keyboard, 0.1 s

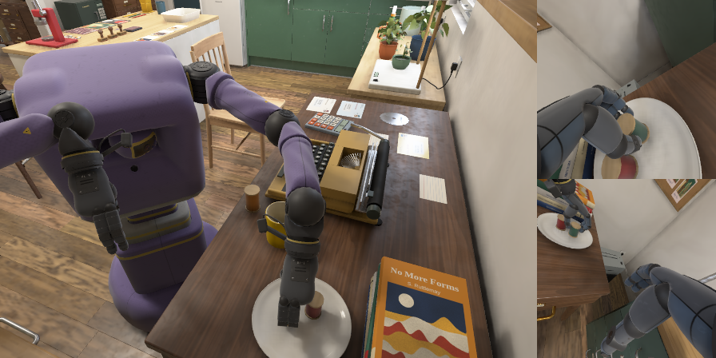R -294 429 396, 0 100 0, 41 0 -91, 83, tips 17 -11 104, 26 92 107, 7 92 107. L 36 557 302, -1 100 0, 10 1 99, 29, tips 17 -17 105, 26 -61 106, 7 -61 106. Camera 1372, 0 62 78, 100 0 0

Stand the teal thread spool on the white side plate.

L> f2 x15
